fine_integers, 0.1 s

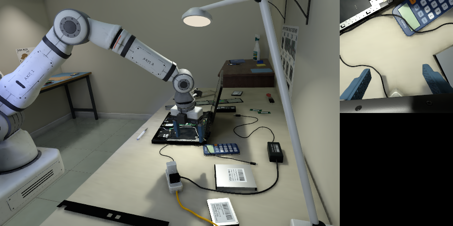R 330 -573 113, 11 -2 -99, -27 -96 -2, 90. Base. Camera -424 -766 505, 88 31 -35, 30 -95 -9
32984,-57284,11305,-31048,4361,-1815,9000,0,0,0

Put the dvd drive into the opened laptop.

31049,-60898,11488,-30033,9050,-1498,9000,1,1,-1
